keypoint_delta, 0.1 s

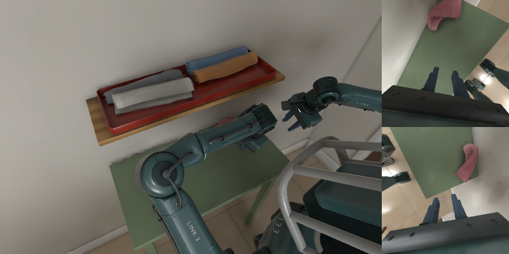R 352 605 552, -13 96 26, -33 -29 90, 30. L 156 614 473, -11 93 35, 70 32 -64, 32. Base. Camera 836, -1 75 67, 100 1 0

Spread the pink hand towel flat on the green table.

R503533509502501490504505492 L498536513508499498501504493
